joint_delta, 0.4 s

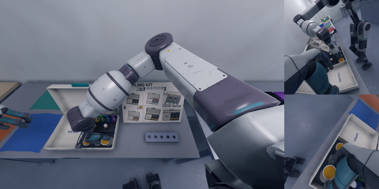R joints 100 2 -115 113 74 -64 39, 345 176 52, -12 -52 -85, 21 82 -53, 58, tips 21 19 153, 30 97 155, 6 98 154. L joints 115 94 -107 108 125 -81 -83, 434 501 254, 0 0 -100, 6 100 0, 58, tips 21 -19 154, 30 -97 155, 6 -97 155. Torso joints 547. Base. Head -14 50. Camera 131 -19 672, 62 -15 -77, -24 -97 0

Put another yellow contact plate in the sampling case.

R501507498509496500503499t500500500i500500500 L500500500500500500500499t500500500m500500500 B500500500 E500500
